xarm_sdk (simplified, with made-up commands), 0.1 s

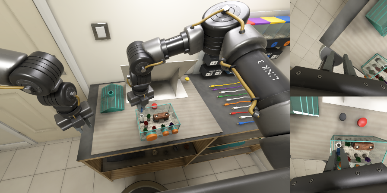R 483 -47 969, 0 0 -100, 33 -94 0, 11. L 402 200 994, 0 0 -100, 48 -88 0, 26. Base. Head -9 49. Camera 128 -12 1464, 65 -10 -75, -15 -99 0
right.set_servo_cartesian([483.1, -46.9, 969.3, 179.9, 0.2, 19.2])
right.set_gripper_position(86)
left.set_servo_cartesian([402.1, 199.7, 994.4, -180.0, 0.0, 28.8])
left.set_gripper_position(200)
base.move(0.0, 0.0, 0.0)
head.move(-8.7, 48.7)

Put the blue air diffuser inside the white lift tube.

right.set_servo_cartesian([482.9, -47.8, 943.6, 179.9, 0.2, 19.2])
right.set_gripper_position(3)
left.set_servo_cartesian([402.1, 199.5, 994.4, -179.9, 0.0, 28.8])
